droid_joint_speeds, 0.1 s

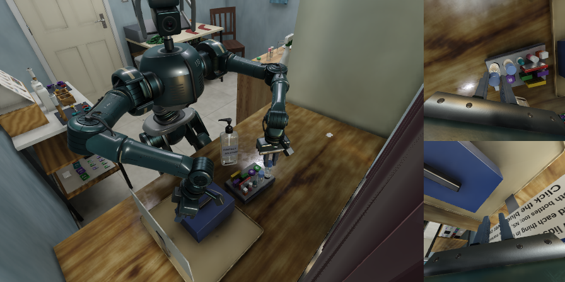R joints 105 47 -121 91 -84 95 -9, 445 -344 135, -27 -32 -91, 75 -66 1, 20. L joints 86 17 -93 77 -94 85 24, 520 53 116, 1 1 -100, -59 -81 -1, 23. Torso joints 348. Base. Camera 799 -509 744, -56 52 -65, 71 71 -5

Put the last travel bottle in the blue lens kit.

[0.00, 0.00, 0.00, 0.00, 0.00, 0.00, 0.00, 0.82, -0.03, -0.01, -0.02, -0.04, -0.02, -0.03, -0.03, 0.84, 0.000, 0.000, 0.000, 0.00]
